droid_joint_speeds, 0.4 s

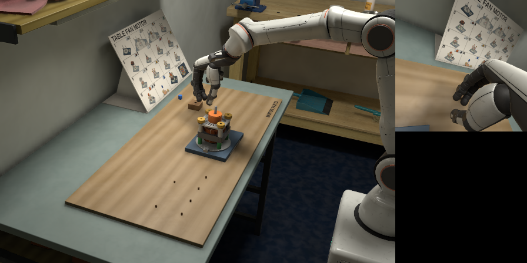R joints 17 14 95 -22 39 10, 693 -197 97, 1 1 -100, 87 -48 1, 18, tips 22 47 177, 33 86 178, 9 86 178, -14 57 94, -30 56 85. Torso joints 335. Base. Camera 213 1103 766, 31 -81 -50, -92 -38 4

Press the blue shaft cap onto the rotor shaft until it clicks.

[-0.07, 0.55, -0.76, -0.73, 0.54, 0.87, 0.87, 0.000, 0.000, 0.000, 0.000, 0.000, 0.000, 0.000, 0.000, 0.000, 0.000, 0.000, 0.000, 0.000, 0.000, 0.000, 0.000, 0.000, 0.000, 0.000]
